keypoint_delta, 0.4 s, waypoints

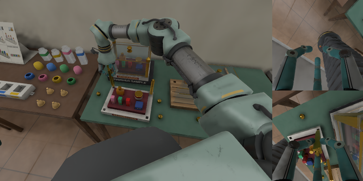R -150 477 502, -1 100 -2, 86 2 51, 16, tips 0 -17 146, 13 8 146, -14 8 146. L -418 362 65, 0 100 0, 46 0 89, 34, tips 0 25 146, 21 -13 147, -22 -13 147. Base. Camera 634, 0 79 62, 100 0 0

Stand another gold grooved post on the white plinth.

R499507500512500507487500492t500513494i487492493m512490493 L500500500t500500500i500500500m500500500 B500500500
